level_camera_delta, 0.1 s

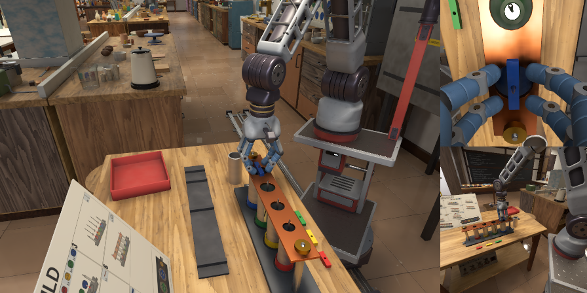R 97 424 662, 0 100 0, -98 0 -17, 23, tips 18 -20 146, 18 20 147, -18 20 146, -18 -19 146. Base. Camera 572, -1 48 88, 100 2 0

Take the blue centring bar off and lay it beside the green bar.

R500501500500500500501t500500500i500500500m500500500r500500500 B500500500
